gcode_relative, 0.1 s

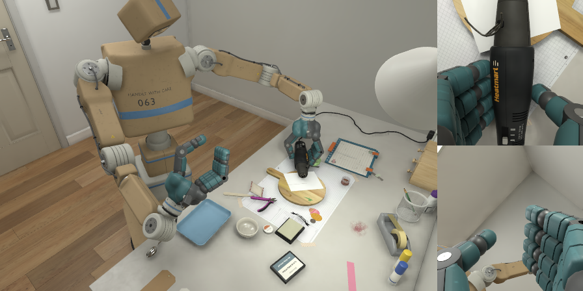R 608 20 1106, -25 72 65, 46 68 -57, 43, tips 0 -36 180, 43 33 184, 14 33 184, -14 33 184, -43 33 184. L 459 546 799, 14 -7 -99, -58 -82 -3, 58, tips 0 45 180, 43 -38 184, 14 -38 184, -14 -38 184, -43 -38 184. Camera 1215 -252 1605, -72 36 -59, 44 90 0

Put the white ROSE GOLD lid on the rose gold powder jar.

T1 G91 G1 X0.0 Y0.0 Z0.0 A0.0 B0.0 C0.0 S43.4
T2 G91 G1 X0.0 Y0.0 Z0.0 A0.0 B0.0 C0.0 S60.0
T2 M100 (middle) 0.0 -1.3 0.1
T2 M100 (ring) 0.0 -1.3 0.1
